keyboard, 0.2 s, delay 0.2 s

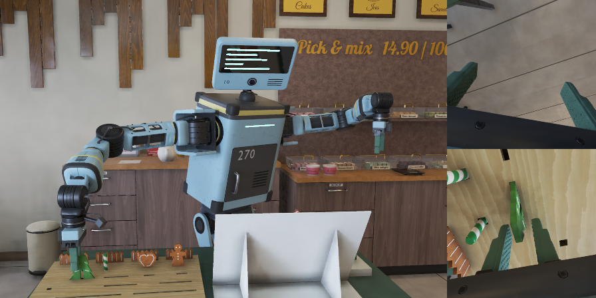R -444 496 1210, 0 100 0, 13 0 -99, 28. L 668 216 1781, -1 100 0, 48 0 88, 110. Base. Camera 1367, 0 12 99, 100 0 0

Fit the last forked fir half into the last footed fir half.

-
